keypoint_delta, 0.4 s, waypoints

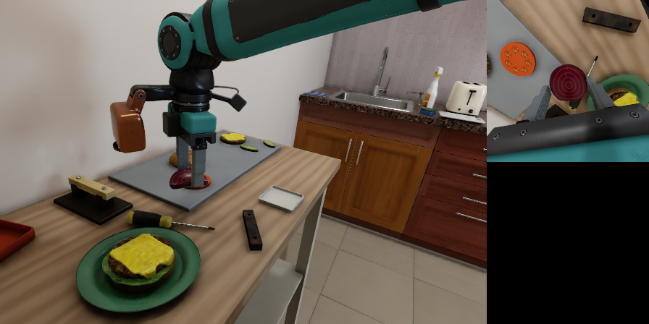R -79 240 501, 0 100 1, 52 0 -86, 62. Camera 331, 3 39 92, 100 -9 0

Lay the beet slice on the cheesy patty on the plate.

R470500391502500494498500502
